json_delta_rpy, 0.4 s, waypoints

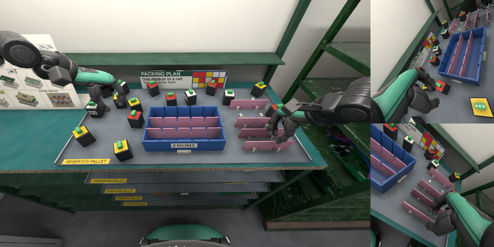R 389 -298 97, -15 0 -99, 99 0 -15, 21, tips 15 29 125, 23 64 126, 6 65 125, -10 40 66, -21 39 59. L 474 228 161, 0 0 -100, -76 64 0, 25, tips 15 -27 124, 23 -67 125, 6 -67 125, -10 -41 66, -21 -39 59. Base. Head -1 43. Camera 125 -1 460, 66 -1 -75, -1 -100 0

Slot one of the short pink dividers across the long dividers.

{"right": {"position": {"x": 2.2, "y": 1.0, "z": -18.4}, "rotation": {"roll": -0.5, "pitch": 0.4, "yaw": 0.4}, "thumb": {"thumb_x": 0.0, "thumb_y": -0.1, "thumb_z": 0.0}, "index": {"index_x": 0.0, "index_y": -0.1, "index_z": 0.0}, "middle": {"middle_x": 0.0, "middle_y": 0.1, "middle_z": 0.0}, "ring": {"ring_x": -0.1, "ring_y": -0.1, "ring_z": -0.2}, "little": {"little_x": 0.2, "little_y": 0.0, "little_z": -0.4}}, "left": {"position": {"x": -0.2, "y": 0.0, "z": 0.1}, "thumb": {"thumb_x": 0.0, "thumb_y": -0.1, "thumb_z": 0.0}, "index": {"index_x": 0.3, "index_y": -0.5, "index_z": 0.3}, "middle": {"middle_x": 0.0, "middle_y": 0.7, "middle_z": 0.2}, "ring": {"ring_x": 0.0, "ring_y": -0.1, "ring_z": -0.1}, "little": {"little_x": 0.3, "little_y": 0.7, "little_z": -0.7}}, "base": {"forward": 0.0, "left": -0.1, "turn_left": 0.0}}
